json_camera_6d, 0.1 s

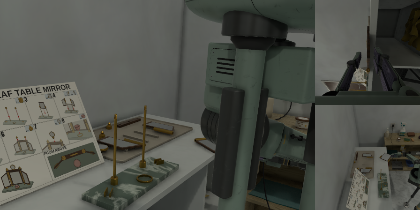R 362 178 1306, -90 -17 39, -9 97 23, 34. Base. Camera 428, 5 -98 -21
{"arm": {"position": [0.362, 0.178, 1.306], "rotation": [0.418, -0.170, 0.893, -0.087, 0.970, 0.225], "gripper": 0.034}, "base": [0.000, 0.000, 0.000]}

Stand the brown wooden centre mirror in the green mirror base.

{"arm": {"position": [0.360, 0.178, 1.308], "rotation": [0.417, -0.172, 0.892, -0.085, 0.970, 0.227], "gripper": 0.034}, "base": [0.000, 0.000, 0.000]}
